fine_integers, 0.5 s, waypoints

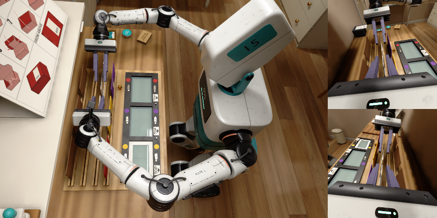R 568 -134 136, -1 85 -53, 100 0 -1, 26. L 567 -28 136, 0 -85 -53, -100 -1 0, 26. Base. Camera 400 493 1018, -10 -48 -87, -99 3 10
56771,-13436,13646,-16031,-16062,-8848,2581,56701,-2815,13617,16108,-16020,8954,2570,0,0,0

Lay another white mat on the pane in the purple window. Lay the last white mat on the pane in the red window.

56871,-13590,10572,-16071,-16058,-8857,2581,56748,-2677,10646,16154,-16095,8972,2570,6,0,1
